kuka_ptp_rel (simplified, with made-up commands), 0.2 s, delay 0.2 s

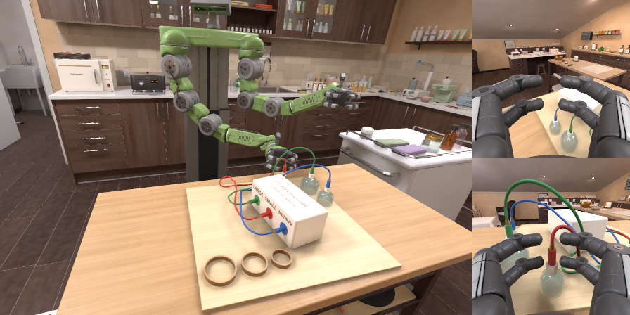R joints -48 18 24 47 68 70 -18, 660 115 91, 98 -21 3, -21 -98 2, 21, tips 18 -18 130, 18 18 131, -18 19 131, -18 -19 131. L joints 33 0 74 44 103 -81 52, 677 306 329, 83 -56 2, -56 -83 -2, 20, tips 19 18 131, 18 -18 130, -18 -18 131, -18 18 131. Torso joints 665. Base. Camera 1339 -356 479, -85 34 -41, 35 94 5

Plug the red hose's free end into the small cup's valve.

R: PTP_REL {A1 -3.29, A2 -3.87, A3 2.21, A4 3.21, A5 -0.60, A6 4.00, A7 -3.25}
R: GRIP(20.4)
